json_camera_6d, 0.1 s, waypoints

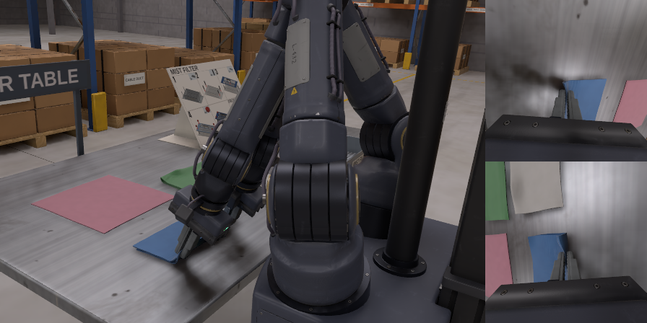R -28 127 1039, -26 69 67, 77 57 -29, 4. L -116 173 896, -40 78 49, -77 -57 29, 4. Base. Camera 491, 5 -94 -33
{"right": {"position": [-0.028, 0.127, 1.039], "rotation": [0.589, -0.440, 0.678, 0.766, 0.573, -0.293], "gripper": 0.004}, "left": {"position": [-0.116, 0.173, 0.896], "rotation": [-0.504, 0.260, -0.824, -0.768, -0.572, 0.289], "gripper": 0.004}, "base": [0.000, 0.000, 0.000]}

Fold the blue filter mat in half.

{"right": {"position": [-0.028, 0.127, 1.039], "rotation": [0.587, -0.443, 0.678, 0.770, 0.564, -0.298], "gripper": 0.020}, "left": {"position": [-0.117, 0.174, 0.896], "rotation": [-0.504, 0.256, -0.825, -0.771, -0.564, 0.296], "gripper": 0.020}, "base": [0.000, 0.000, 0.000]}
